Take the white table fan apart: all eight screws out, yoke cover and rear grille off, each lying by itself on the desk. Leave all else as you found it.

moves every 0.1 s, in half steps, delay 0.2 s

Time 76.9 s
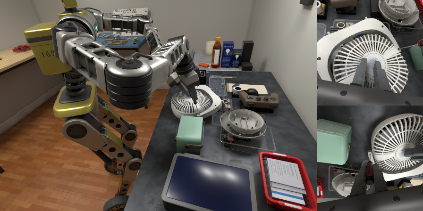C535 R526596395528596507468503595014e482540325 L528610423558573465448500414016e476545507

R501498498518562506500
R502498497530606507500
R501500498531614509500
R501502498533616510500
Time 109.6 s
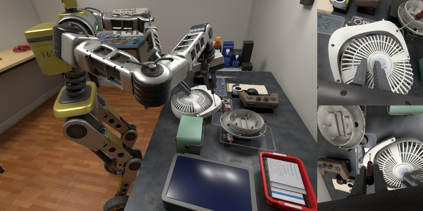C535 R544590402526596507403526501014e492548338 L527610427566573482473500404015e478542502

R509506502498500509500
R510506503498500509500
R510508503500500507500
R509508502500500507500
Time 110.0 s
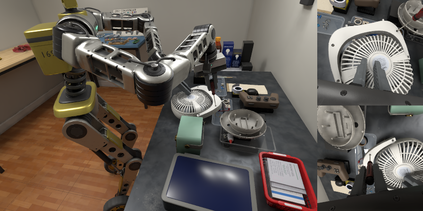C535 R546592402523597506403523501014e493548340 L527610426566573482473500404015e478542502

R509506502498500509500
R510506503498500509500
R510508503498500509500
R509508502500500507500
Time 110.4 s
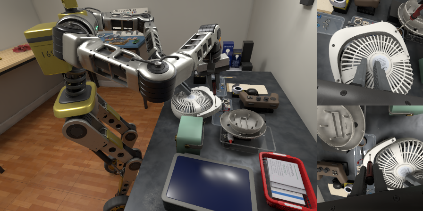C535 R547592402517598504402517501014e495548343 L527610426566573482473500404015e478542502

R509508502500500507500
R509508502498500509500
R510508503498500509500
R509508502498500509500
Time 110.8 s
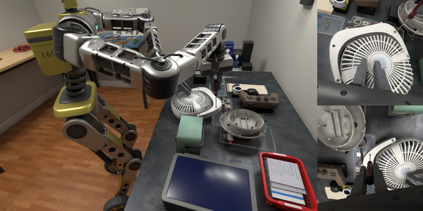C535 R549593403512599503401512501014e497548347 L527610426566573482473500404015e478542502

R509508502500500507500
R509508502500500507500
R509508502498500509500
R508510503498500509500
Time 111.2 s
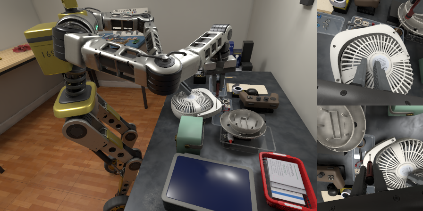C535 R551594403506600502400506501014e498548350 L527610426566573482473500404015e478542502

R508510503498500509500
R509508502498500509500
R509508502498500509500
R509510502500500507500
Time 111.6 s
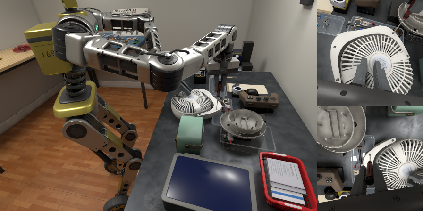C535 R552596404500600500400500501014e500548355 L527610426566573482473500404015e478542502

R509510502500500507500
R509512502498500509500
R508514503498500509500
R506516502500500507500
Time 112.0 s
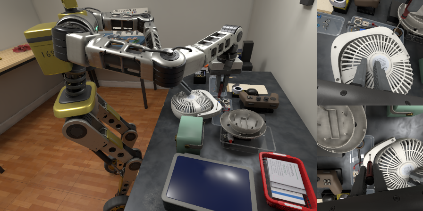C535 R554597404494600499400494501014e502547359 L527610426566573482473500404015e478542502

R503502500500500500500 L503502500500500500500
hold
hold
hold
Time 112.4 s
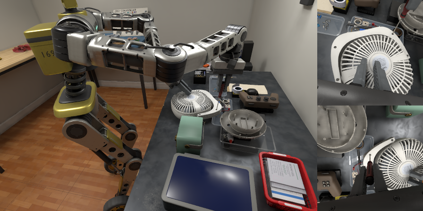C535 R555597404490599497401490501014e503546363 L527610426566573482473500404016e478542502

hold
hold
R492506497503500492500 L499512502500500503500
R486510495505500486500 L498520503501500506500
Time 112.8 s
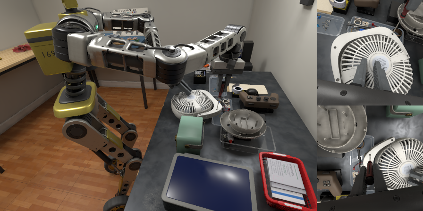C535 R555597404491600497400491501014e503547362 L527609426566573482473500404016e478542502

R488512496504500491500
R495514496501500498500 L498520503
hold
R498514499
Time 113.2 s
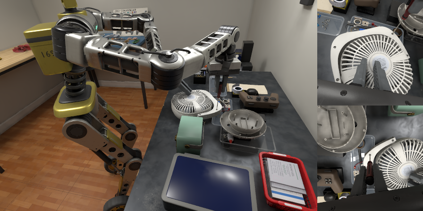C535 R553596404499600500400499501014e501548356 L527610426565573481473499404016e478542502

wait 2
R498514499500452503500
R498514499500406503500
R498514499502388504500
R498514496502386504500
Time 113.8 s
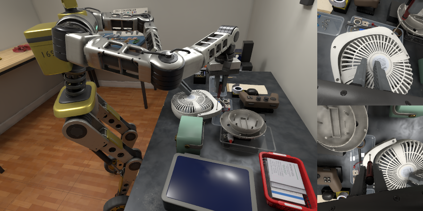C535 R553597404499600500401499488014e501548355 L527610426566573481473499404016e478542502

R498514496502386504500
R497514498500386503500
R498514496500384503500
R498514496502392504500
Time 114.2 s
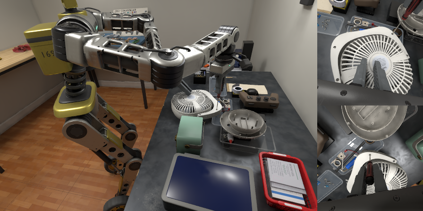C535 R553597404499600500442499419014e501546355 L527610426566573481473499404016e478542502

R500514497500432503500
R500514497500474503500
hold
hold
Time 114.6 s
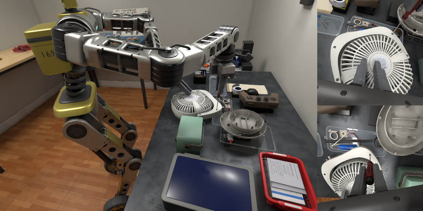C535 R553596403499600500508500400014e501545354 L527610426566573481473499404016e478542502

R498508499
R500504500
hold
R500506500499492502500
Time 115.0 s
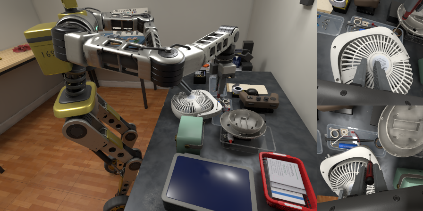C535 R553596403499600500510500401014e501545354 L527610426565573481473499404016e478542502

R498510499500452503500
R498514496500410503500
R498514496500390503500
R500514497500386503500
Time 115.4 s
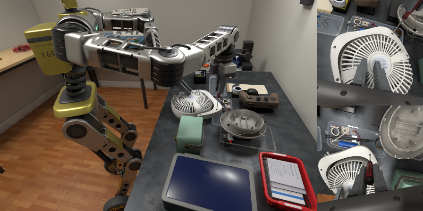C535 R553596403499600499524500403014e501545355 L527610426565573481473499404016e478542502

R500514497502386504500
R500514497502386504500
R500514497500386503500
R500514497500392503500
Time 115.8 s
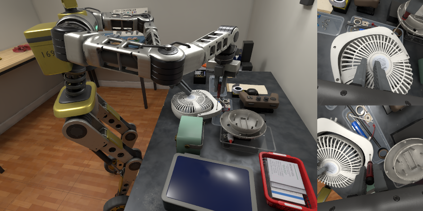C535 R553596403499600500587501451014e501544354 L527610426565573481473499404016e478542502

R500514497500430503500
hold
hold
hold
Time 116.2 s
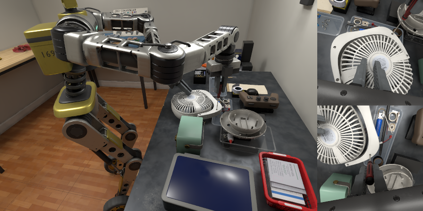C535 R553596403499600500598501519014e501543354 L527610426566573481473499404016e478542502

R501508498
R503504500
hold
R501506498499492502500
R501510498500452503500
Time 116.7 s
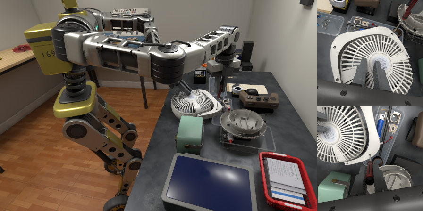C535 R553596403499600500598501521014e501543354 L527610426565573481473499404016e478542502

R500514497500410503500
R500514497502390501500
R500514497502386501500
R501514498500384503500
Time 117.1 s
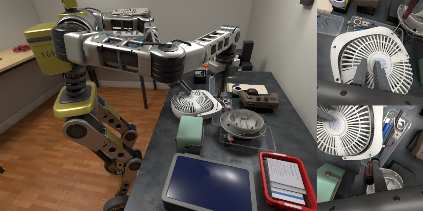C535 R553596403498600500585502552014e501542354 L527610426565573481473499404016e478542502

R500514500500384503500
R500514500500386503500
R498514499500392503500
R498514499500430503500
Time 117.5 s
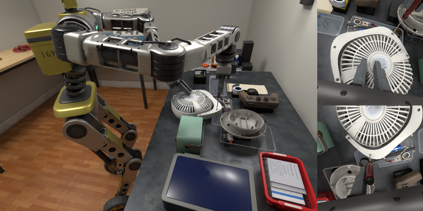C535 R553596403499600500519500598014e501541354 L527610426565573481473499404016e478542502

hold
R500514497
hold
R500514497499508502500
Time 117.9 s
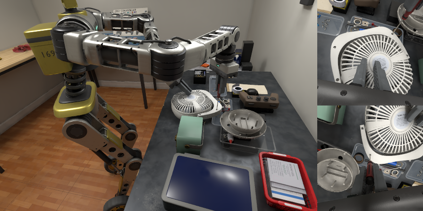C535 R553596403499600500468500595014e501541354 L527610426566573481473499404016e478542502

R501508498499548502500
R503502500498594503500
R503502500496616502500
R500502500497622500500
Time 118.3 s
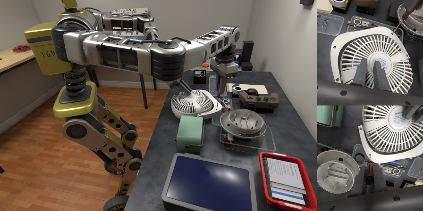C535 R553596403499600500474500597014e501541354 L527610426566573481473499404016e478542502

R500502497498622499500
R500502497497620500500
R501502498497620500500
R500502500497622500500
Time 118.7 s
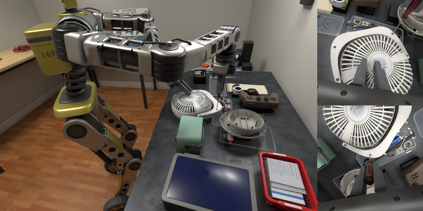C535 R553596403498600500564501577014e501542354 L527610426565573481473499404016e478542502

R500502500497622500500
R500502500497622500500
R500502500497622500500
R500502500497620500500
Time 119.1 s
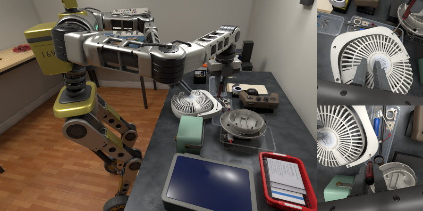C535 R553596403498600499600502498014e501543355 L527610426565573481473499404016e478542502

R500502500497620500500
R500502500497622500500
R500502500497622500500
R500502500497620500500
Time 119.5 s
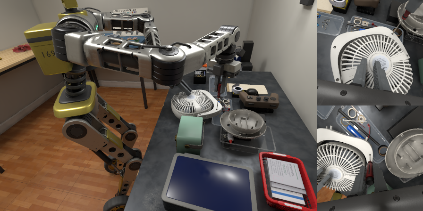C535 R553596403498600499561501421014e501544355 L527610426565573481473499404016e478542502

R502502501497620500500
R502502501497622500500
R502502501497622500500
R502502501497620500500
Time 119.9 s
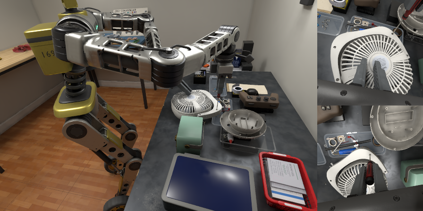C535 R553596403498600500476499403014e501546355 L527610426565573481473499404016e478542502

R502502501497620500500
R502502501497622500500
R503504500499622502500
R501506498499612502500
